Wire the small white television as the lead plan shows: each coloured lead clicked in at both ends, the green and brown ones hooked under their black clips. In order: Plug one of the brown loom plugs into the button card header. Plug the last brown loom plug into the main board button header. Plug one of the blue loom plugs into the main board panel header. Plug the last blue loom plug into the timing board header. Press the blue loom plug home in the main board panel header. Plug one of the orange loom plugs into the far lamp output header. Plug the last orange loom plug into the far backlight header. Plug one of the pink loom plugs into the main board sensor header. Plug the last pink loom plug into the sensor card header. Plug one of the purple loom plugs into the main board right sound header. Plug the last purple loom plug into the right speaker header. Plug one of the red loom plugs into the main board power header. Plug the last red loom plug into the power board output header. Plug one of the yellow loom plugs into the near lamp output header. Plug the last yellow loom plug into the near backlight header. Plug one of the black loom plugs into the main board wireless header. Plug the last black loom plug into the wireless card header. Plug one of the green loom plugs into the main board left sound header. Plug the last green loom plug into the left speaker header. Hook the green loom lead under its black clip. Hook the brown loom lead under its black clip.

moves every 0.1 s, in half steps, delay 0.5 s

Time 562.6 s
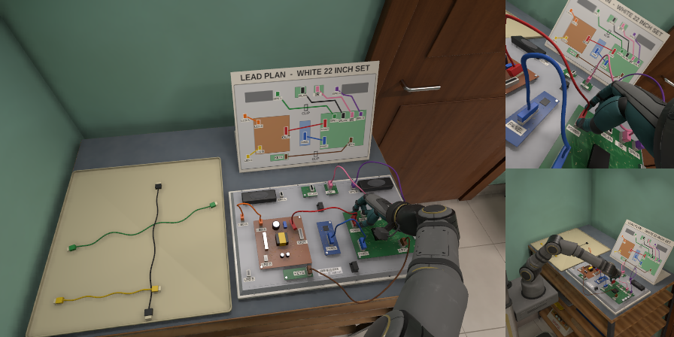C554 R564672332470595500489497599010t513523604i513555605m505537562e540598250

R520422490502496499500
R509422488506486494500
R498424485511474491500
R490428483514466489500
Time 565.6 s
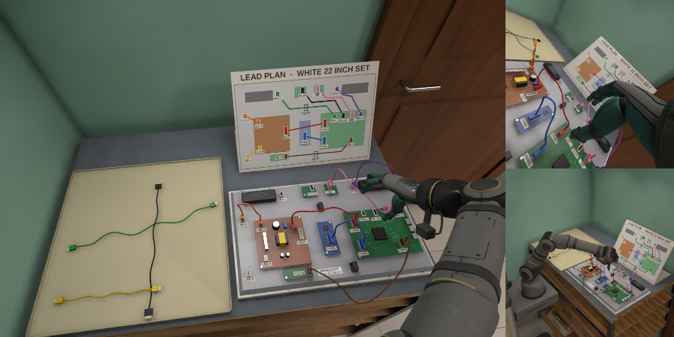C554 R563642326483598506450486585052t512508604i518571605m503573605e535593244

R455500481516458488500t500503500i500495500m500495500
R454500479516458488500m500496500
R452500480515458486500i500499500m500499500
R452502480517456485500t501507499i500496499m500499500
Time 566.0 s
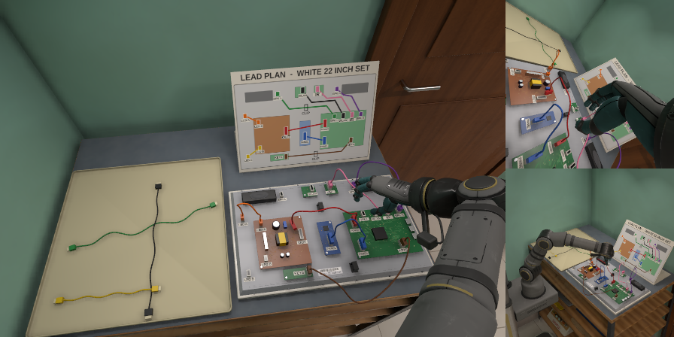C554 R557639323488599512432483571028t512520605i518560605m503561605e533591242

R451510481517456485500t500501500i500499500m500500501
R447522483518456487500t500504499i500496499m500498499
R444532485518458487500t500498501i500502501m500499500
R442538486518458487500
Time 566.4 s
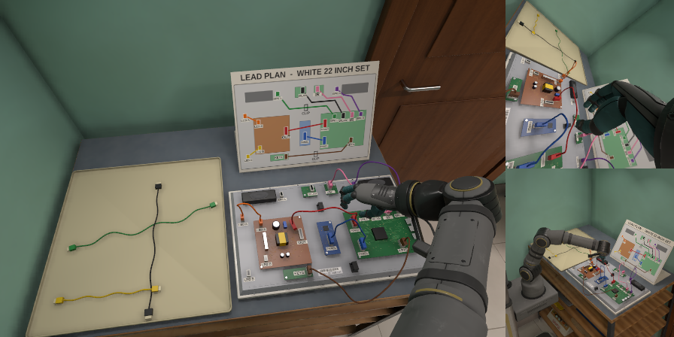C554 R549639320492598520414483548023t513521604i518556605m504557605e528589239

R442542486517458485500
R442544486517458485500t500499500
R443546488515458486500
R449548494513462487500
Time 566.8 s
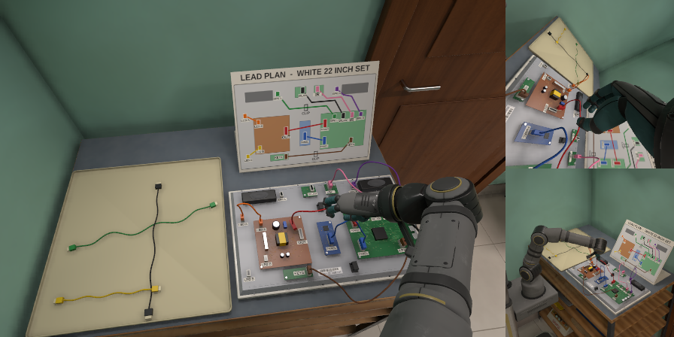C554 R542640317495596527404487526019t513524604i518554605m504557605e525587237

R459556506511470491500
R472566524507482493500
R485574537503492498500
R492574545
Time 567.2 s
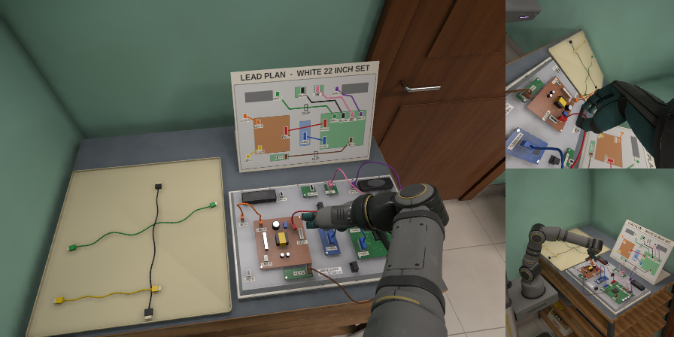C554 R531648315495593537400495499021t513523605i518556606m504556605e521586236

R497568542
R500558538
R501544528
hold
